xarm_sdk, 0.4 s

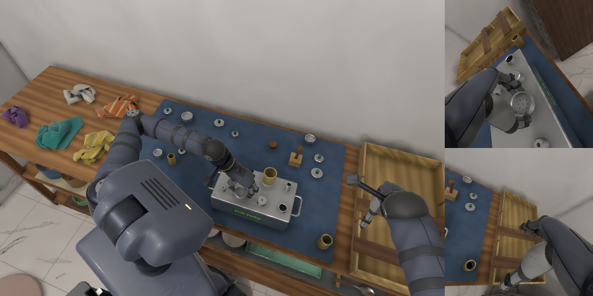R 509 -309 360, 0 0 -100, 100 0 0, 96, tips 15 -12 123, 21 106 124, 4 106 125, -13 107 122, -28 104 102. L 413 46 148, 1 0 -100, -36 93 0, 41, tips 16 -18 124, 24 -74 126, 6 -74 125, -10 -43 56, -22 -42 51. Base. Camera 33 -200 1029, 44 39 -81, 65 -76 -1
right.set_servo_cartesian([508.6, -308.7, 359.7, -180.0, 0.0, 90.0])
right.set_gripper_position(850)
right.move_thumb(14.9, -12.0, 123.1)
right.move_index(21.1, 105.6, 124.2)
right.move_middle(3.9, 106.3, 125.3)
right.move_ring(-12.5, 106.7, 121.6)
right.move_little(-28.1, 104.4, 102.2)
left.set_servo_cartesian([412.8, 46.0, 147.8, -179.9, 0.4, -158.7])
left.set_gripper_position(364)
left.move_thumb(15.6, -18.0, 124.2)
left.move_index(23.9, -73.8, 125.6)
left.move_middle(6.4, -74.3, 125.1)
left.move_ring(-9.9, -43.1, 55.8)
left.move_little(-21.7, -41.5, 51.1)
base.move(0.0, 0.0, 0.0)

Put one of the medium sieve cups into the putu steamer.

right.set_servo_cartesian([508.8, -308.7, 359.7, -180.0, 0.0, 90.0])
left.set_servo_cartesian([412.8, 46.5, 154.4, -179.9, 0.4, -158.7])
left.set_gripper_position(419)
left.move_thumb(16.2, -14.5, 124.4)
left.move_index(24.2, -78.0, 125.6)
left.move_middle(6.4, -78.5, 125.3)
left.move_ring(-10.0, -43.4, 55.6)
left.move_little(-21.4, -41.5, 51.2)
